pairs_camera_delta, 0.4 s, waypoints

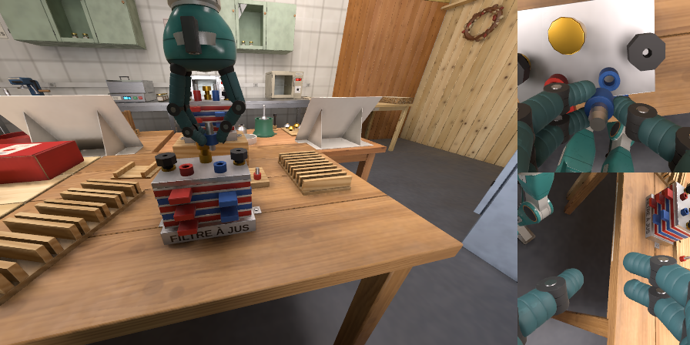R 285 -8 -37, -69 50 53, -29 -86 43, 30, tips 0 -24 145, 12 23 147, -12 23 146. L -74 -62 274, 1 89 46, 100 -2 2, 11, tips 0 14 145, 12 -14 146, -12 -15 146. Base. Head 28 27. Camera 258, 0 -89 -45

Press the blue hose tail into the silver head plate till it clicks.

R: position x=+0 y=+0 z=+0 rotation rx=-0.1 ry=+0.0 rz=+0.0 grip=+1 thumb thumb_x=+0 thumb_y=+0 thumb_z=+0 index index_x=+0 index_y=+0 index_z=+0 middle middle_x=+0 middle_y=+0 middle_z=+0 | L: position x=+3 y=+12 z=+0 rotation rx=-0.3 ry=-0.8 rz=-0.3 grip=-11 thumb thumb_x=+0 thumb_y=-20 thumb_z=-10 index index_x=+0 index_y=+18 index_z=-7 middle middle_x=+0 middle_y=+16 middle_z=-7 | head pan=-0.1 tilt=-0.2
